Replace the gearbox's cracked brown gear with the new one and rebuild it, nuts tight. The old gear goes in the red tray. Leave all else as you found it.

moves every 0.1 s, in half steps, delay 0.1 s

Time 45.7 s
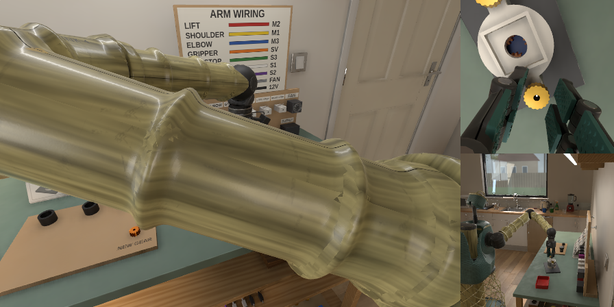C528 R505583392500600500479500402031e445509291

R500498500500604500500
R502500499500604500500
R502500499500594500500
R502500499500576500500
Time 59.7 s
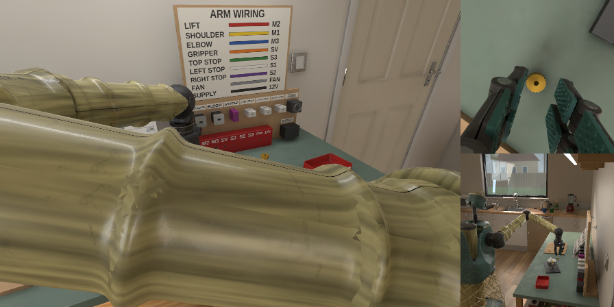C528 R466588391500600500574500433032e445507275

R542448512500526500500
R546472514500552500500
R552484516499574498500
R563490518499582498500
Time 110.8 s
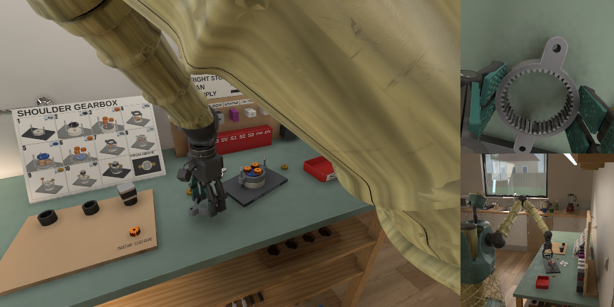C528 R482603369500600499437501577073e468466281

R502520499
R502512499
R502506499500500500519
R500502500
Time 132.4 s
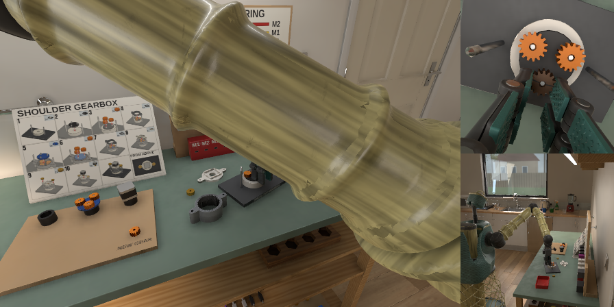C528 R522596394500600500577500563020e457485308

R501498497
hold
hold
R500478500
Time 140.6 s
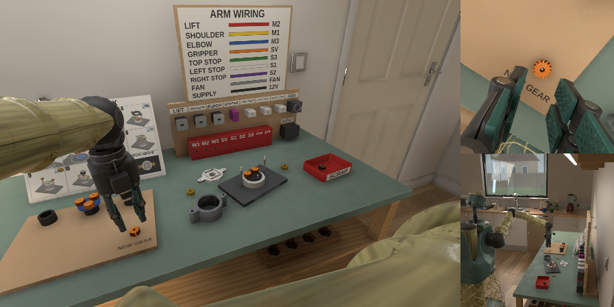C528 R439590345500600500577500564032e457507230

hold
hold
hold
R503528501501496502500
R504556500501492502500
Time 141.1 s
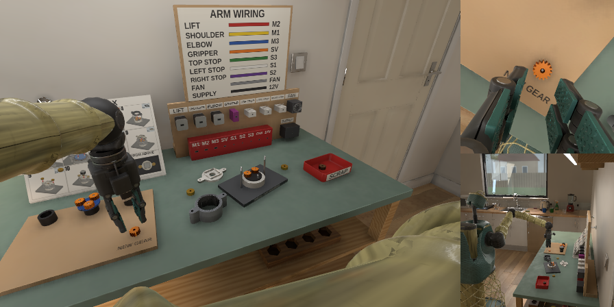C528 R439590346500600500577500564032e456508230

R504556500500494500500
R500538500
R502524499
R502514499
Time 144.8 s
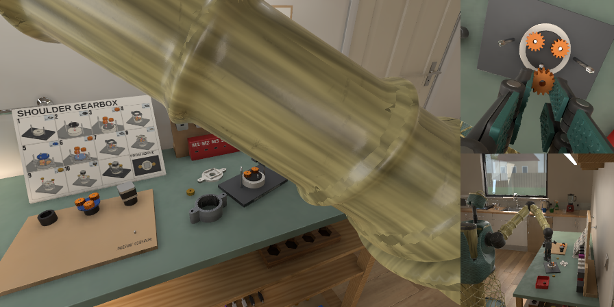C528 R522579394500600500578500563020e459480301

hold
hold
R500500500
hold
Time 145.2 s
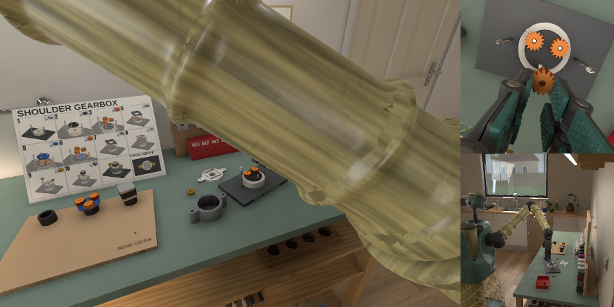C528 R522580394500600500578500563020e459480301

hold
R501518497
R501538497
R502544499500498500500
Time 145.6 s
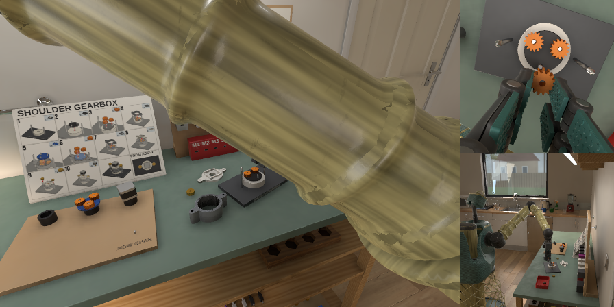C528 R522583393500600500578500563020e458482303

R499540498
R501528497
R501516497
R502510499
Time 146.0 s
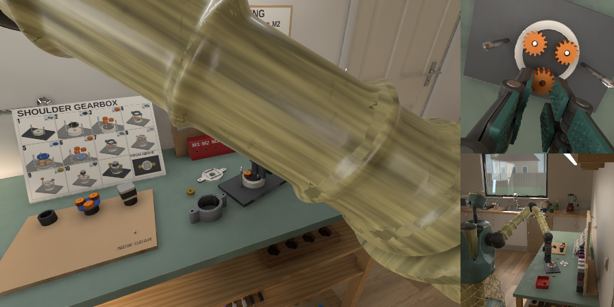C528 R522591393500600500577500564020e458484306

R502506499
hold
hold
hold
R498500501
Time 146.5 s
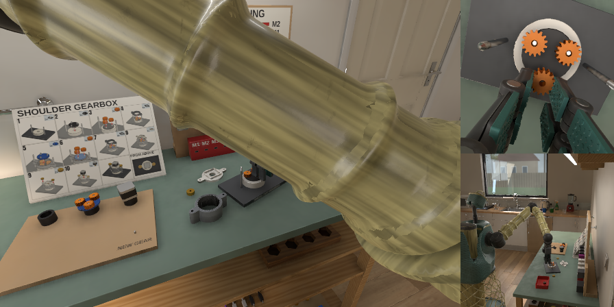C528 R522592393500600500577500564020e458484306

R497500502
hold
hold
hold
R502502499
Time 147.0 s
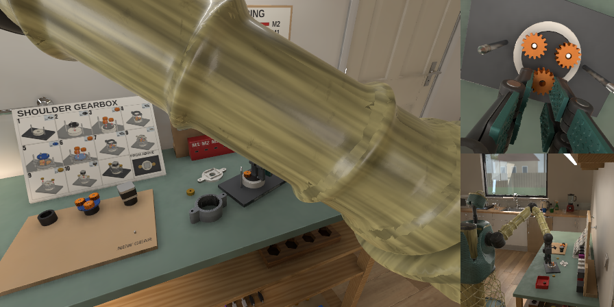C528 R522592394500600500577500564020e458484306

R502506499
R502510499
R500510500
R499510498
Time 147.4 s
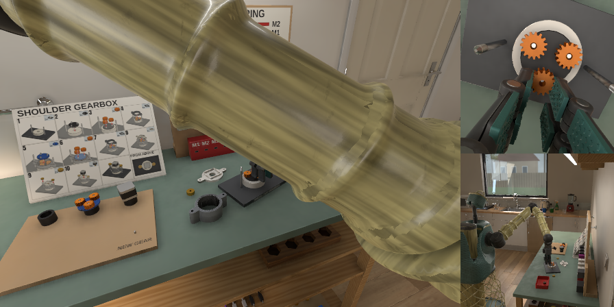C528 R522594394500600500577500564020e457485307

R499510498
R501508497
R502504499
hold
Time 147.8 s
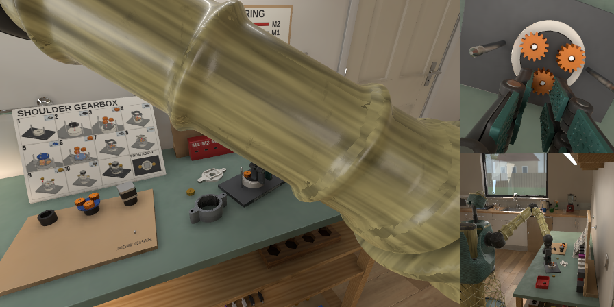C528 R522595394500600501577500564020e457485308

hold
R500500500500500500500
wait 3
R500500500500500500511
hold
hold
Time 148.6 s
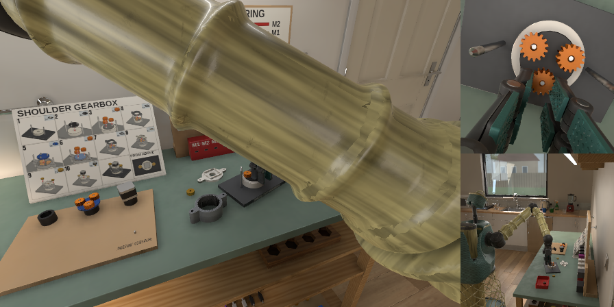C528 R522595394500600500577500564024e457485308

hold
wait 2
R501480497
R501458497
R502436499
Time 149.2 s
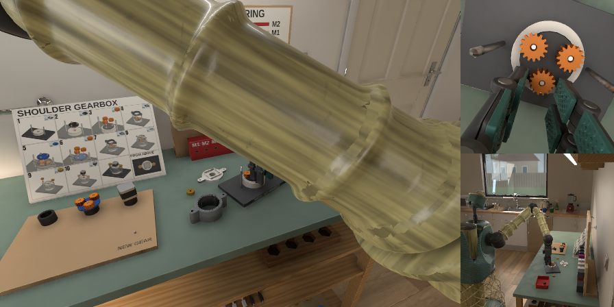C528 R521593394500600500577500564031e458483306

R500424500500498500540
R490432492500490500540
R478450483500476500540
R457472472500452500538
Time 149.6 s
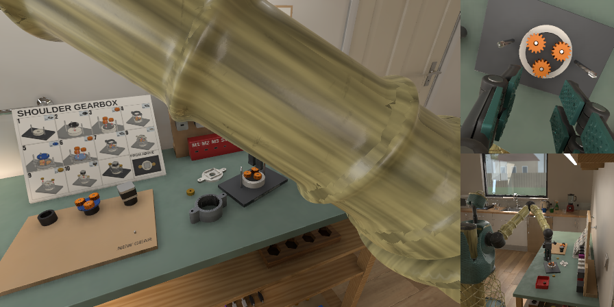C528 R520578393500600501573500568067e460478297

R440490464499430498500
R431498455499420498500
R426498451498418501500
R426498451499416503500
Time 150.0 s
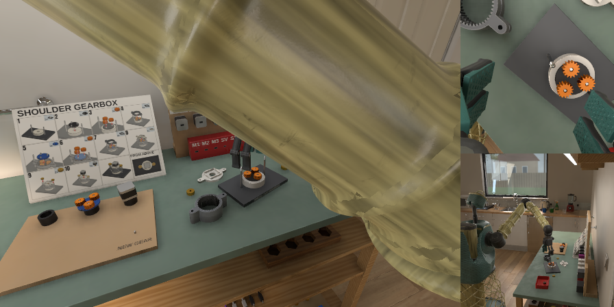C528 R509576386501600500536500593092e463472286

R429498452501416502500e530466437
R433500454500418500500
R438502460500422500500
R451508469498430501500
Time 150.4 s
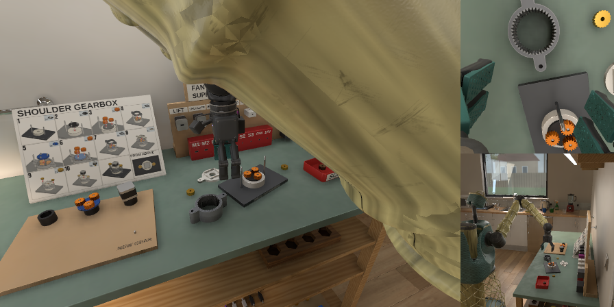C528 R492576374501600500466500594092e471462270

R462516476498442501500
R470534481499468503500
R474548483
R485546490500500500500
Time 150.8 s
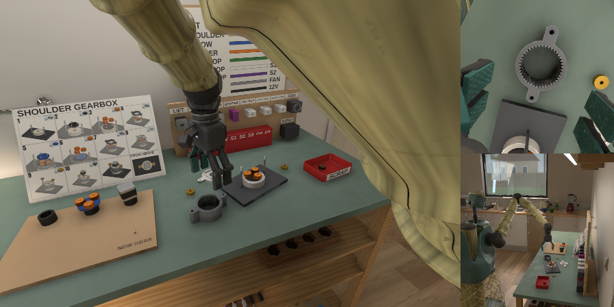C528 R484582370500600500436500577092e473460270

R495534496
R501520497
R502510499
hold
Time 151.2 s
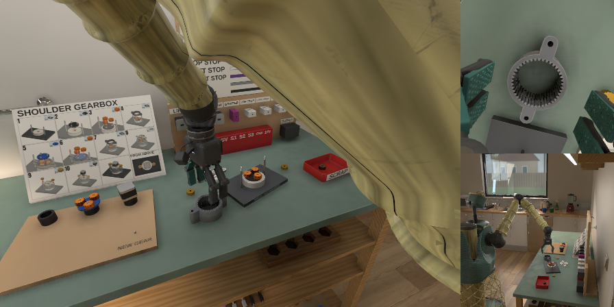C528 R482589369500600500436500577092e471462271

hold
hold
R501524497e490512511
R501550497e482520525
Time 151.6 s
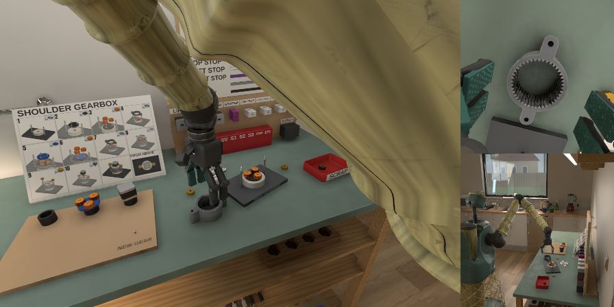C528 R482591368500600500436500577092e470463273

R500554500e483520529
R500540500e487514524
R501524497e492508517
R501514497e496504509
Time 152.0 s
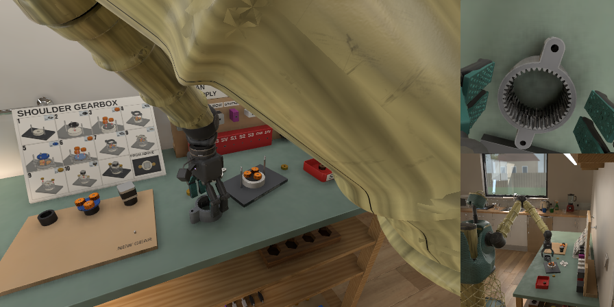C528 R482600369500600500437500577092e467466277

Re500502504
hold
R502498499500500500472
hold
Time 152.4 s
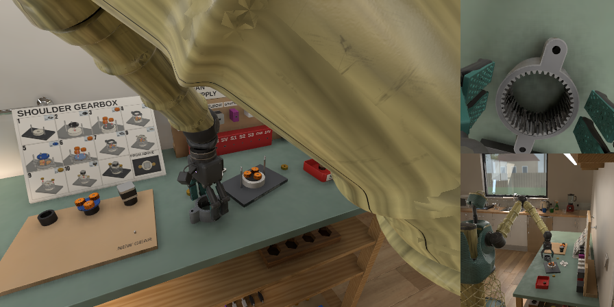C528 R482601368500600500437500577092e467467278

hold
hold
hold
hold
hold
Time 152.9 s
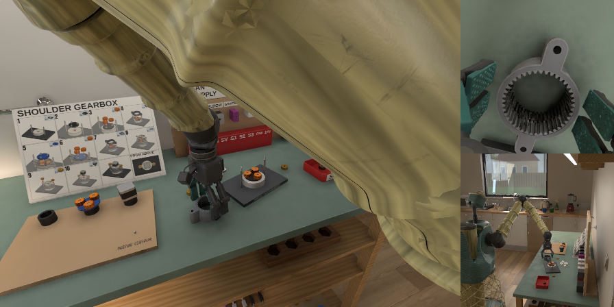C528 R482601369500600500437500577073e467467278

hold
hold
hold
R500484500
R500466500
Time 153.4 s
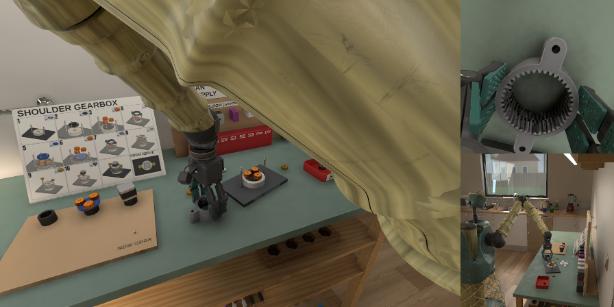C528 R482600369500600500437500577073e467466277

R500448500
R503434501
R512422509
R526420524
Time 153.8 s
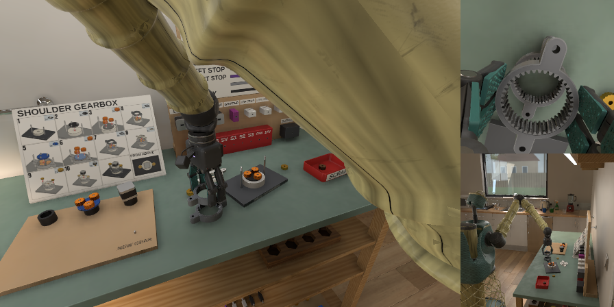C528 R483586369500600500437500577073e472461271

R546442545
R563470562e512482563
R571490571e510486583
R574498572e512488589
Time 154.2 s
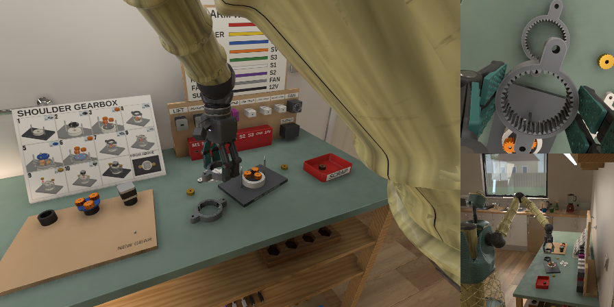C528 R496578381500600499437500577073e476456283

R575500569502502499500e515490589
R574500568e518494587
R565500561e519496577
R554502551e515498563
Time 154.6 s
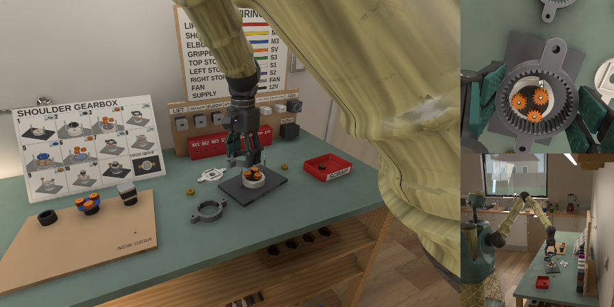C528 R511578396500600499437500578073e481454302

R536508532e509502546
R519512516e503504528
R509512506e499506514
R503508501e500504507
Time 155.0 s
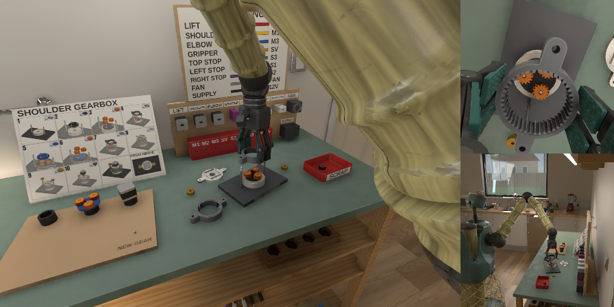C528 R516580401500600500437500578073e482454308

Re499502503
R499500498
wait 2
R502500499
R502504499
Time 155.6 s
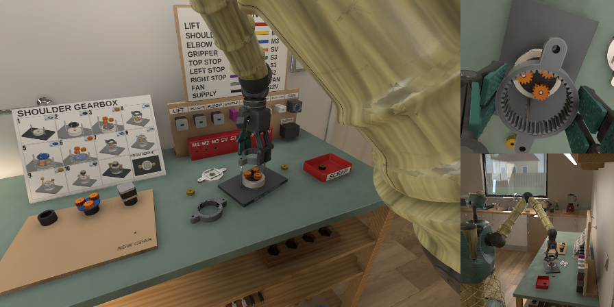C528 R516581401500600500437500578073e482454309

R499508498
R497510499
R500510500
R502508499
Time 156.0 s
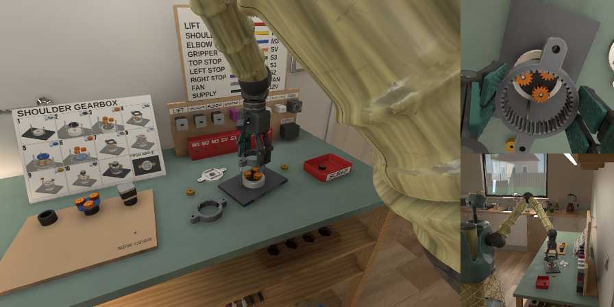C528 R516583401500600500437500578073e482455311

R502508499
R500510500
R499510498
R499510498
